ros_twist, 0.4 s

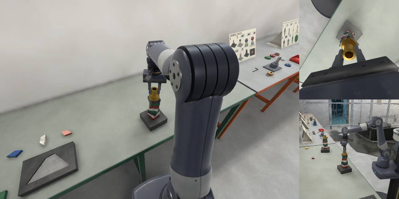R 515 -22 251, 0 0 -100, 31 95 0, 35. Base. Camera 20 133 705, 69 -18 -71, -25 -97 0

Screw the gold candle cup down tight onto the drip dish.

twist: {linear: {x: 0.000, y: 0.000, z: -0.020}, angular: {x: 0.00, y: 0.00, z: 0.00}}
gripper: {position: 0.000}
cmd_vel: {linear: {x: 0.000, y: 0.000}, angular: {z: 0.000}}
